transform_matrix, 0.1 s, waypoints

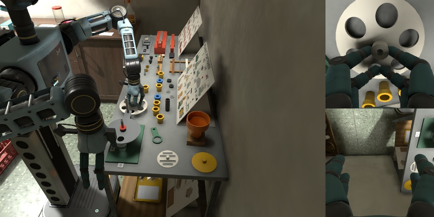R 404 -400 1147, 0 0 -100, 0 100 0, 112, tips 19 -66 131, 19 66 131, -19 66 131, -19 -66 131. L 394 152 903, 0 0 -100, 38 93 0, 21, tips 19 19 130, 19 -19 131, -19 -6 127, -19 6 127. Base. Camera 588 -749 1631, -5 77 -64, 100 6 0
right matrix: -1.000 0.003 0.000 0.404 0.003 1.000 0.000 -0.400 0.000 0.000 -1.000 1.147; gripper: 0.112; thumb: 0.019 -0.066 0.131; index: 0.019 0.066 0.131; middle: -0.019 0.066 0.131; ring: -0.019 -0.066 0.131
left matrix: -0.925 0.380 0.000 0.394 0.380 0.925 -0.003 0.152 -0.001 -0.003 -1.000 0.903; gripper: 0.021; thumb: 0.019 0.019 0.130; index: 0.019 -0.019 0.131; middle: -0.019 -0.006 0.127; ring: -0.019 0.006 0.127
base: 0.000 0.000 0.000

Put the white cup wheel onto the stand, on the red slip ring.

right matrix: -1.000 -0.003 -0.001 0.404 -0.003 1.000 -0.003 -0.401 0.002 -0.003 -1.000 1.147
left matrix: -0.921 0.389 0.001 0.394 0.389 0.921 -0.003 0.146 -0.002 -0.002 -1.000 0.938; gripper: 0.007; thumb: 0.019 0.006 0.126; index: 0.019 0.001 0.123; middle: -0.019 -0.001 0.123; ring: -0.019 0.001 0.123
base: 0.000 -0.001 0.000
